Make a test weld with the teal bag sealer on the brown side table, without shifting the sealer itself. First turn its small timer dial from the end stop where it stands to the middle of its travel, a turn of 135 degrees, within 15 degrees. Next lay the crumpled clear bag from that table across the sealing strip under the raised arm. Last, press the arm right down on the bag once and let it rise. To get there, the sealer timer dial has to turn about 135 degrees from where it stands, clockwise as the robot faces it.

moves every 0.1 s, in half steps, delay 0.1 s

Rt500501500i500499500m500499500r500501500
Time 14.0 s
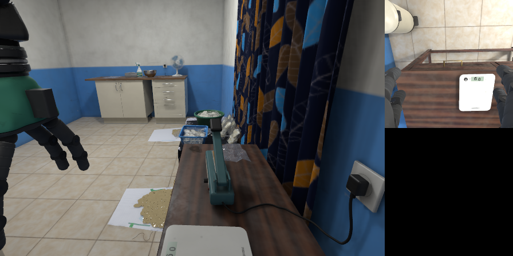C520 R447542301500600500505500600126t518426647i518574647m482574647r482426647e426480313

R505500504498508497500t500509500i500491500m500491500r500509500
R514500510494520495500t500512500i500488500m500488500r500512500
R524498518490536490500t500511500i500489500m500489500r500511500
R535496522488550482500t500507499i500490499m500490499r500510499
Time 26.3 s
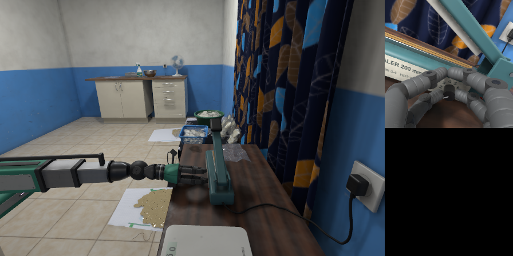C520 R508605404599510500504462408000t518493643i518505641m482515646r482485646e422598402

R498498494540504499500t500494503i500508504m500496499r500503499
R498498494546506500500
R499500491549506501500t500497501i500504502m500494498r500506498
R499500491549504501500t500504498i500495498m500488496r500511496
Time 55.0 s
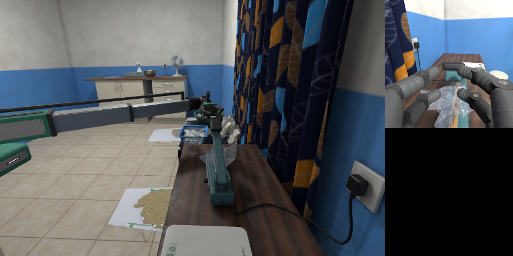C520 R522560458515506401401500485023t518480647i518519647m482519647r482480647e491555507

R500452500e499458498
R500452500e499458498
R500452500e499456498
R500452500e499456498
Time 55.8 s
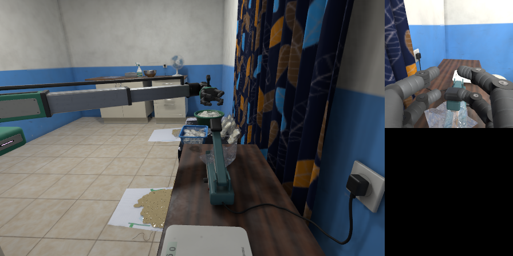C520 R522542458514508401401500485023t518480647i518519647m482519647r482480647e491536507

hold
hold
hold
R498504487503490501500t500504500i500496500m500495500r500505500
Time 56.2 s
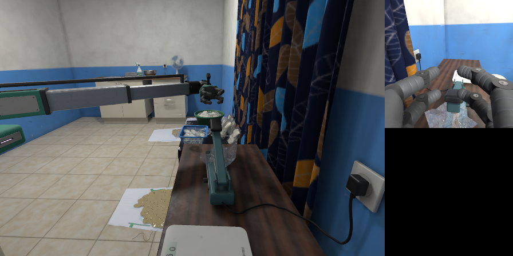C520 R522541458514508401401500485023t518480647i518519647m482519647r482480647e491536507

R497510471506478501500t500505500i500495500m500494500
R495514457507472503500t500505500i500495500r500506500
R497518453509468503500t500503499i500496498m500495498r500505498
R497518453509466503500t500508497i500488495m500488495r500513495
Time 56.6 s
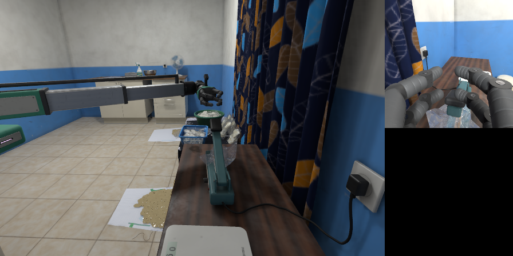C520 R522544451530512405405500470013t518485647i518515647m482514647r482486647e480536496

R495516453509466503500t500503499i500496499m500496499r500504499
R496516452508466504500t500505499i500493498m500493498r500507498
R496518452508466504500t500497502i500505503m500506503r500494503
R496520452508466504500m500506502
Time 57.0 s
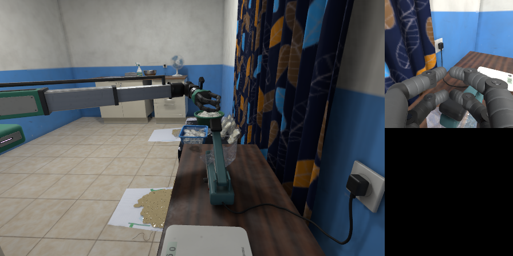C520 R522548441553519417416500446000t518491645i518507644m482507644r482493644e465536479

R497520453506468505500
R498530472511476509500
R502540492515484514500r500499500
R503544508517492518500
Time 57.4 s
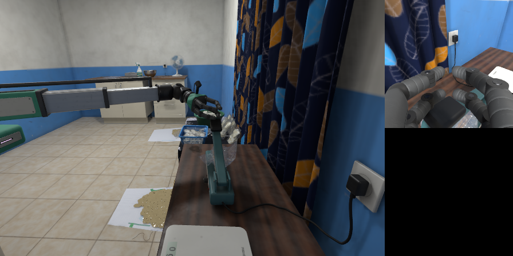C520 R522554433567528431428500430009t518487647i518512647m482513646r482487647e457536466

R502548518517498518500
R503550522518500519500
R505550521518500519500
R505548518521500520500
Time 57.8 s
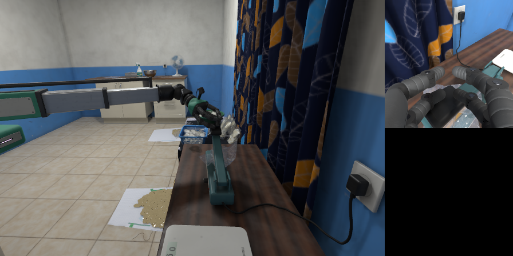C520 R523564437564546438430500429009t518487647i518513647m482513646r482487647e461536466

R504550517521500520500
R502546511518500519500
R503538508517500518500
R503530505512500514500
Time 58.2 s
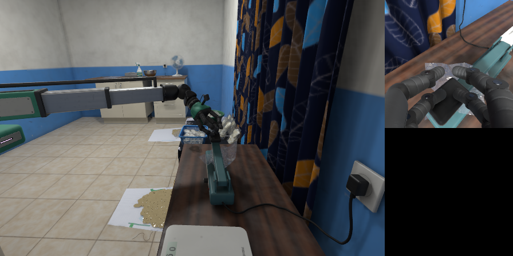C520 R523574440556562445430500429009t518487647i518513647m482513646r482488646e466536465

R502522503510500510500
Rr500498501
Rr500497501
hold
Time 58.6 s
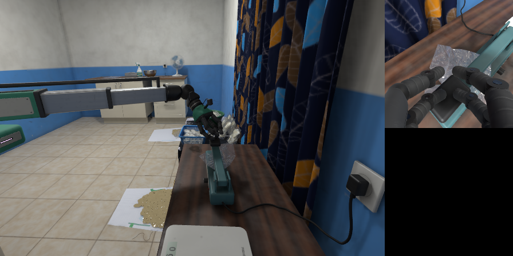C520 R524578441552569449430500429009t518487647i518513647m482513646r482488646e468536464

hold
R500502500r500497501
R501504502501500502500
R503508501502500503500r500497501
R503510501503500505500r500496501
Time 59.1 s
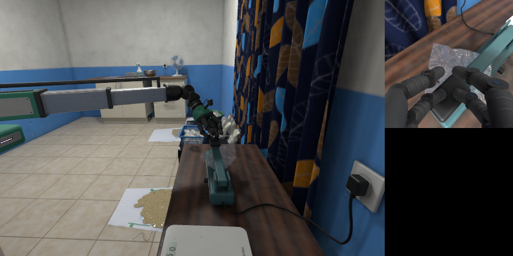C520 R524579441551570450430500429009t518487647i518513647m482513646r482488646e469536463

R502510499503500505500
R501508502503500505500r500496502
R501508502503500505500
R503508501503500505500
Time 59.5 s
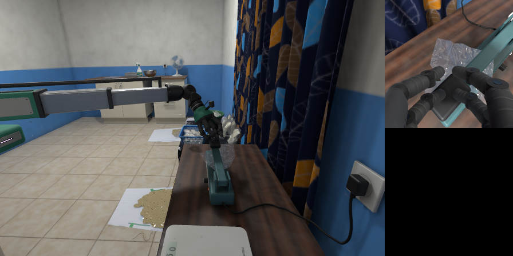C520 R524581441548573452430500429009t518487647i518513647m482513646r482487646e470536462

R502510499505500504500
R501502502500500500500r500496502
hold
R501502502m500501501
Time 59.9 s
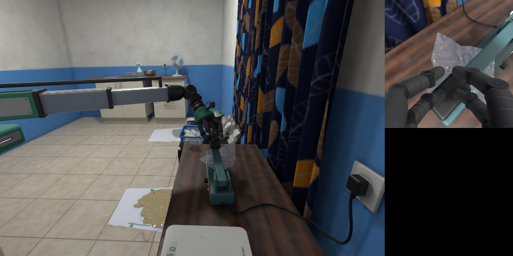C520 R524581441548574453430500428009t518487647i518513647m482513646r482488646e471536462

Rm500500501
hold
Rr500495502
Rm500501501
hold
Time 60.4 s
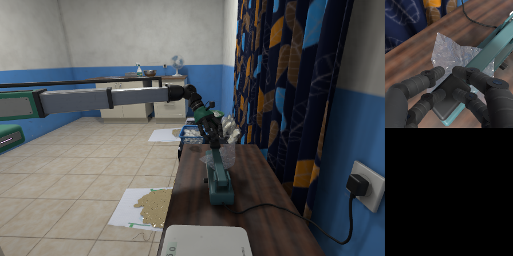C520 R524581441548574453430500428009t518487647i518513647m482513646r482487646e471536462

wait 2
R503502501
R504502499m500502501
R505502497
R505498497499500498500
R505494497497500495500
R505490497494500495500
R502488496494500495500m500502501r500495502
R501486497493500493500
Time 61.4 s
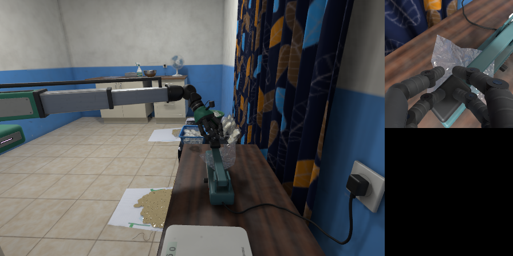C520 R524580441550571451430500428009t518487647i518513647m482514647r482486647e470536463

R501484497492500491500m500500499r500496502
R501480497490500490500m500499499
R499478496490500490500r500497502
R498470494487500487500
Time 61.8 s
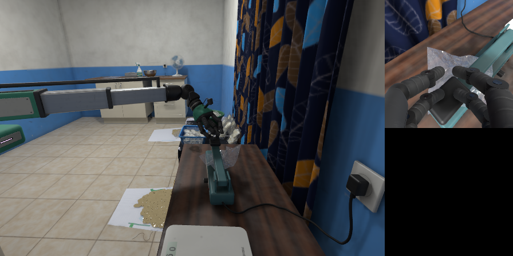C520 R524576440554565447430500428009t518487647i518513647m482514647r482485647e467536464

R497462492483502482500r500498501
R497452488481502479500r500499500
R496444481477500477500
R496442476477500477500r500500499
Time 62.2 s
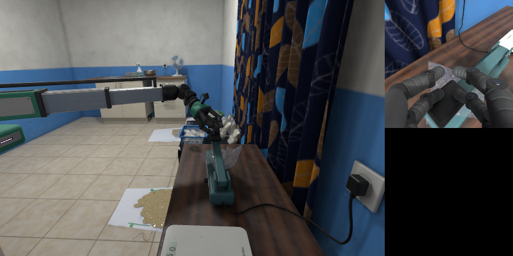C520 R523567438561551440430500429009t518487647i518513647m482514647r482485648e462536466

R498442475478500479500
R494442480478500479500r500501500
R488442486478500479500r500501500
R476454507483500482500
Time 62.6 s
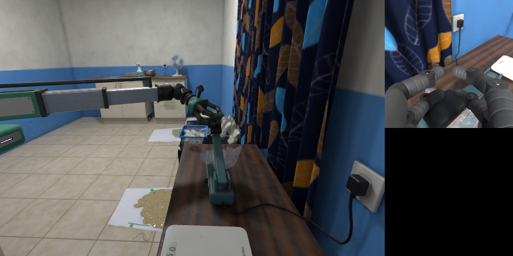C520 R522555433568531433430500429009t518487647i518513647m482514647r482485647e457536465

R464468529489500488500t500497500i500503500m500502500r500499499
R457476539492500491500t500489500i500511500m500510500r500491499
R455480540493500493500t500481500i500519500m500518500r500482500
R456480542493500493500t500476500i500525500m500524500r500476500
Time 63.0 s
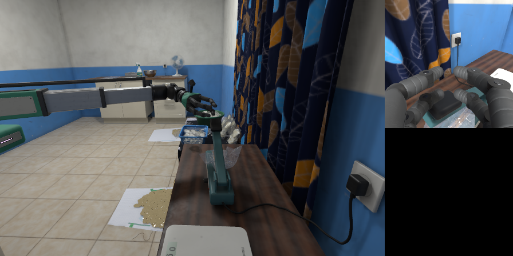C520 R514548439570520431430500429023t518480647i518519647m482519647r482481646e447536472

R458482541494500495500t500475500i500527500m500527500r500474500
R464486536495500496500t500475500i500527500m500528500r500473500
R470488527495500496500t500475500i500527500m500527500r500473500
R482492517498500497500t500474499i500523500m500522500r500477500
